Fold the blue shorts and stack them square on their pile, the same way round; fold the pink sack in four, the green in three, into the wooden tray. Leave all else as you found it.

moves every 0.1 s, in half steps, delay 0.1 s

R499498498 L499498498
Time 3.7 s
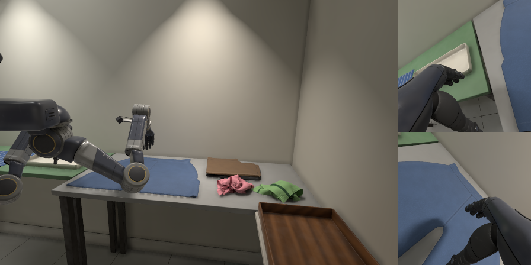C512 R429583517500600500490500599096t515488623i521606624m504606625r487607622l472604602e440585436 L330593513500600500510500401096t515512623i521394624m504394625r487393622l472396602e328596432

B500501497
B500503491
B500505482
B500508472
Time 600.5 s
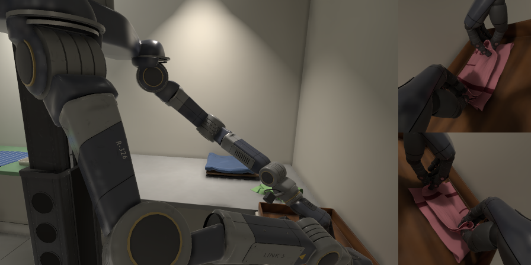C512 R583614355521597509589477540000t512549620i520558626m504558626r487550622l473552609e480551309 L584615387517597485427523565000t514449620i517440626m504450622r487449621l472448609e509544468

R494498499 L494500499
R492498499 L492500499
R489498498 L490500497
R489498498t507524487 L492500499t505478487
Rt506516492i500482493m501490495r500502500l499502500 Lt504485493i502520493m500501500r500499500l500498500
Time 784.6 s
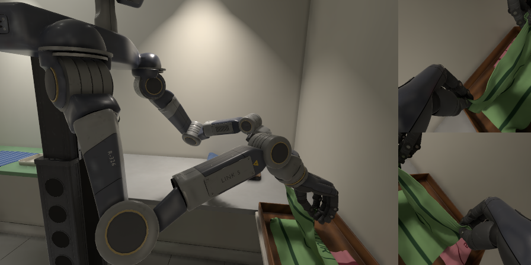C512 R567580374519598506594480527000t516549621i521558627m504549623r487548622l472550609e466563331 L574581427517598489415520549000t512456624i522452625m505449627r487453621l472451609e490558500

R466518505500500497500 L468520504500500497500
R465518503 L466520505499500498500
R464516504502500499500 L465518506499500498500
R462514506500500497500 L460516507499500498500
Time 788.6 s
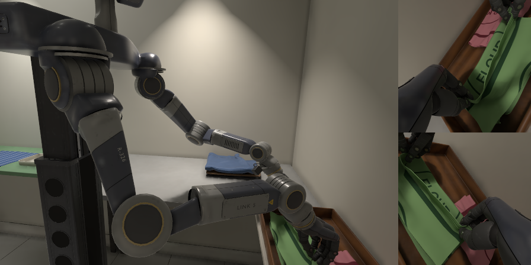C512 R572609374503600501594497535000t516550621i521558627m504550624r487548622l472550609e475559333 L579612426502600498421503562000t512455624i522452625m505448627r487453621l472451609e499553494

R504502499498500504500 L504504499504502502500
L500500500503502500500
L498500501
hold
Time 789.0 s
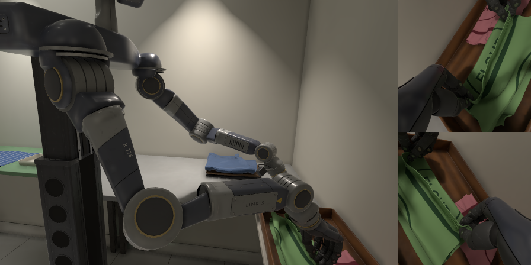C512 R573610374500600500594500535000t516550621i521558627m505551624r487548622l472550609e477558333 L580613426500600501423500563000t512455624i522452625m505448627r487453621l472451609e501552492

hold
hold
hold
hold
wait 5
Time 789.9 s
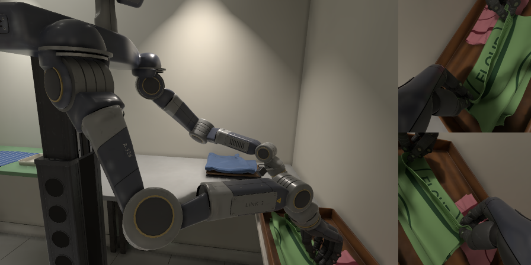C512 R573610374500600500594500535000t516550621i521558627m505551624r487548622l472550609e476558333 L580613426500600501423500563000t512455624i522452625m505448627r487453621l472451609e501552492

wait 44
R500498500t504525485m500493496 L500498500t508465480
R503496500t502517491i499481492m500496497r500503500l500503500 L502498499t506473486i497514493m500511494r500499501l500498500
R503494500t500500499i499492496m499503499r500508500l499506500 L503498500t504493496i499500499m499499498r500492501l499493500
R503494500t499488503i499499499m499506501r500511501l500507500 L503496500t503503500i499496500r500494500
Rt498483504i498503499m499509501r500508500l501508500 L503496500t503512501i498487501m500491499r500488500l499490500
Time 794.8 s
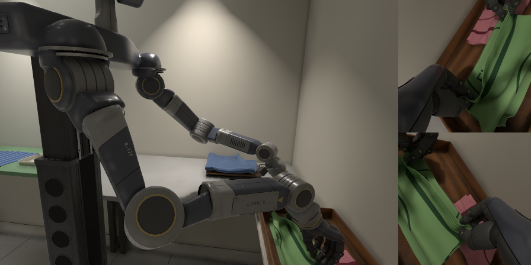C512 R574609374500600500594500535000t515543623i521558626m504556625r487557622l472556609e477557333 L581613425500600501423500563000t512457623i522448625m504445626r487446622l472445609e502552492

R503496500498498501500t499484503i499501498m500507501r500505499l500506500 L502498499498500501500t504509502i498492501m501497499r500496500l501496500
R503494500t500489501i500505499m500506500r500505499l500507500 L502498499t503513500i498489499m500492499r500492500l501493500
R504494499t500496500i500503500m500503500l500505500 L504496499t500506500i500495499m500496500l501494500
R508498497501500502500m500501500 L510496500t500503500i501498500r500496500
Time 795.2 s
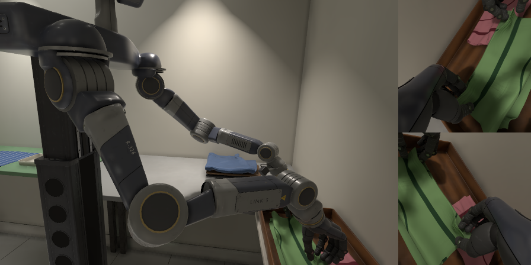C512 R575608374500600499593501536017t515530624i521562625m504563625r487562621l472564609e479556334 L582613425499600500423500563017t516469624i520437625m504438625r487438622l472437609e502551491

R513498498t500501500 L514498499501500502500
R516498498500500503500 L515498497t500499500
R516498498 L516498495501500502500
R516496498497500502500 L518498497503500500500
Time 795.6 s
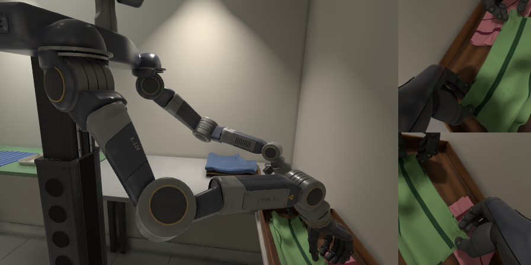C512 R578608373498600499593503536017t515531624i521562625m504563625r487563621l472565609e483553335 L586613425498600501423498563016t515469624i521438626m504437625r487437622l473435609e505549488

R516496498 L516496498504500502500
R516498498500500503500 L516496498
R515498497500500503500 L516496498501500502500
R514498499500500503500 L516498498501500502500
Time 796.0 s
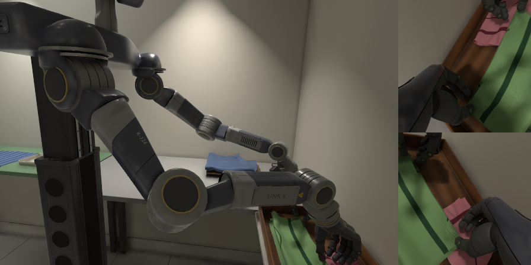C512 R582608373495600498593505536016t515531624i521562625m504563625r487563621l472565609e487550337 L590612424496600502423496563016t515469624i521438626m504437625r487437622l473435609e509546483

R516496498500502503500 L515498497501500502500
R516496498500500503500 L515496497502500503500
R513496498498500501500 L513496498
R509490499 L512488499
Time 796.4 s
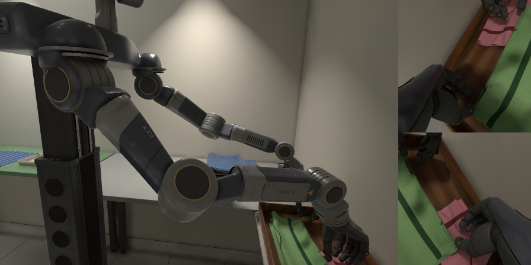C512 R586608372493600498593507536016t515531624i521562625m504563625r487563621l472565609e492547340 L594612424494600504423493563016t515469624i521438626m504437625r487437622l473435609e512543478

R506482498500500497500 L504482499499500498500
R503478500 L501476502499500496500
R503478500500500497500 L501476502499500496500
R504478499500500497500 L503476500498500497500
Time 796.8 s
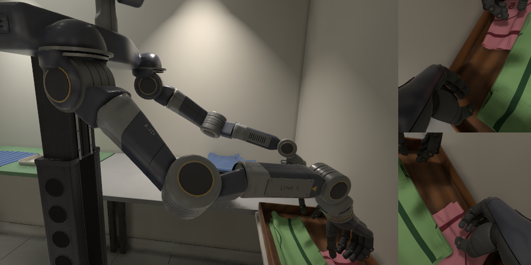C512 R588604372495600498593506536016t515531624i521562625m504563625r487563621l472565609e492546340 L595608424496600503423495564016t515469624i521438626m504437625r487437622l473435609e512542479

R503480498500500497500 L503478500
R502486499500500497500 L500486500
hold
hold
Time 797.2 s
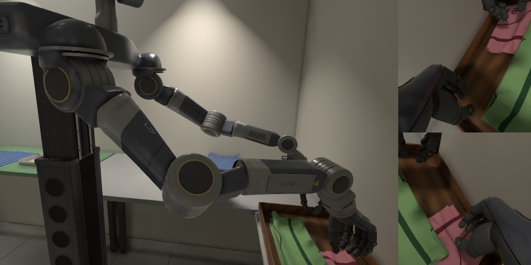C512 R589601372496600498593504536016t515531624i521562625m504563625r487563621l472565609e492545339 L596605423497600502423496563016t515469624i521438626m504437625r487437622l473435609e513541480

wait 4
L496498501
hold
hold
R494490499i500501500 L497490502499500498500
R494482499500502497500t500499500m500501500r500501500l500501500e498496487 L494480502498498497500t500501500i500499500m500499500r500499500l500499500e499494516
R492474499502504496500 L491470504496496495500
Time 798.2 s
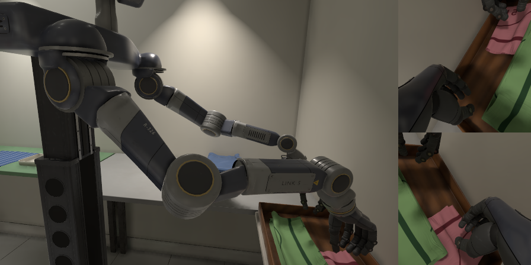C512 R589600372497600499594503535017t515531624i521563625m504563625r487563621l472565609e492545338 L596604423498600502422497563016t515469624i521438626m504437625r487437622l473435609e512541482

R487466499502504493500i500501500m500501500r500502500l500502500 L488460507496494495500t500502500i500498500m500499500r500498500l500499500
R483458497502504493500t500499500m500501500 L483454507496492495500m500499500
R479454498502504493500t500499500i500502500m500501500l500502500 L479448508495492494500m500499500l500499500
R474454499504504492500t500499500m500501500r500501500 L474448509495492494500m500499500l500499500
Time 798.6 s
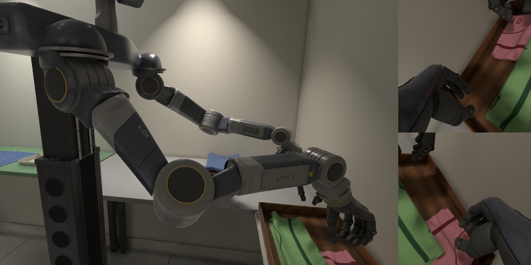C512 R586591371502600501595498532020t515530624i521564625m504564625r487565621l472567609e488547333 L593594425503600499419503559020t515471624i521436626m504436625r487435622l472434609e510542490

R472456498502504493500t500498500m500502500r500501500 L471450508495494494500t500501500i500499500m500498500r500499500l500498500
R467460499502504493500t500499500i500501500m500501500r500501500 L469452508495494496500m500499500e486500532
R464464502502502493500t500499500m500501500r500501500l500501500 L464454509495494496500t500502500i500498500m500499500r500499500e485500531
R465468503502502496500 L464460509498494497500t500501500r500499500e484502526
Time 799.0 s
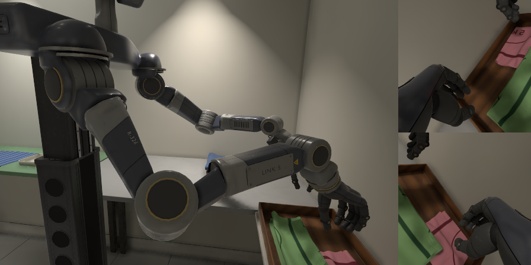C512 R579582371509600503595491529022t515528624i521566625m504566625r487566622l472568609e482550328 L586582427507600495416509554023t515472624i521434626m504434625r487434622l472432609e506543498

R468474504500502497500t500499500i500501500m500501500r500501500 L468470506498496497500t500501500m500499500l500499500
R474482502 L475478503
R480490503502500499500 L482484503499498498500
R488494501 L491492501
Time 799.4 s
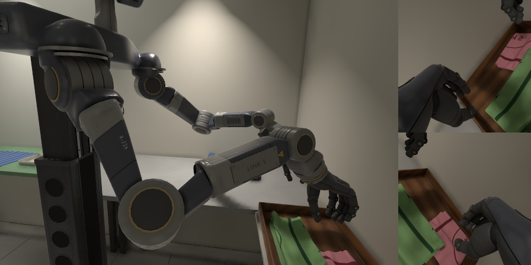C512 R574578372510599503595489528024t515527624i521566625m504566625r487567622l472568609e478552327 L581578427509599494415511552024t515473624i521434626m504434625r487433622l472431609e503544502

R496496501500500500500 L496498501
hold
hold
R490498500t500499500i500501500m500501500r500501500l500501500 L491496504t500501500i500499500m500499500r500499500l500499500
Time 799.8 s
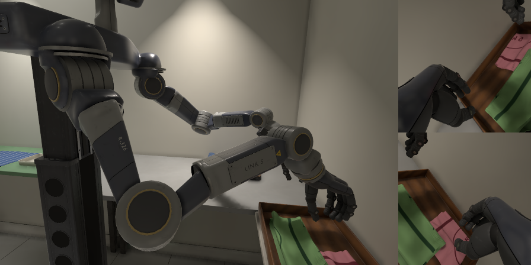C512 R574578372510599503595490528024t515527624i521566625m504566625r487567622l472568609e478552327 L581578427509599494415511552024t515473624i521434626m504434625r487433622l472431609e502544502

R482494499499500498500t500497500i500503500m500503500r500503500l500503500 L482492506t500503500i500497500m500497500r500497500l500497500
R472490498500502497500e483508490 L473492510499498498500
R463488497500502497500t501496500i500504500m500504500r500504500l501504500 L465490510499498496500t500504500i500497500m500497500r500496500l500497500
R456488497500502497500t501496500i500503500r500503500l501504500 L458486513499498496500t500504500i500497500m500497500r500496500l500497500
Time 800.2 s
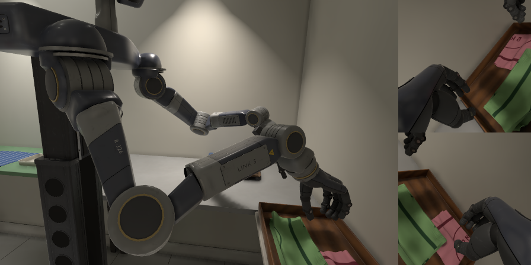C512 R567576371512599503595488527032t515524624i521570625m504571625r487571622l473573609e474554325 L575576430511599493415513551031t515476624i521430626m504430625r487429622l472428609e499547505

R449484498502502496500t500496500i500503500m500503500r500503500l500504500 L451484518498498497500i500497500m500497500l500497500e471512524
R446484497502502496500t500496500i500504500m500504500r500504500l500504500 L450484519498498497500t500504500i500496500m500496500r500496500l500495500e467512526
R445484496499502496500l500503500 L449484518498498497500l500497500
R446484497499502496500t500495500i500505500m500505500r500505500l500505500 L447484516498498497500t500505500i499495500m500495500r500495500l500495500
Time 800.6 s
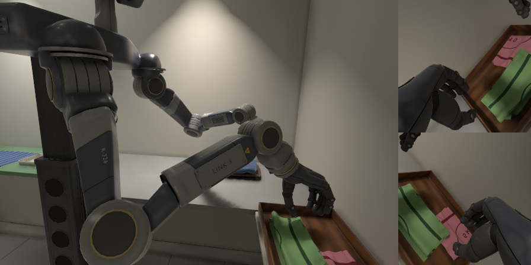C512 R558573371515599504595484526040t515520624i521574625m504574625r487575622l473577609e464560324 L566573433514599492415516549039t515480624i522426626m504426625r487425622l472423609e491550510

R446484497502502496500 L449484518499498498500t500503500i499497500m500497500r500497500l500498500
R446484497502502496500t500494500i500505500m500505500r500505500l500505500 L449482518500498497500t500506500i500494500m500494500r500495500l500495500
R445484496500502497500t500497500i500503500r500503500l500503500e459516505 L449484518498498497500t500503500i500497500m500497500r500497500l500497500
R445484496500502497500t500495500i500505500m500505500r500505500l500504500e459514505 L449484518498498497500t500506500i500494500m500494500r500494500l501495500
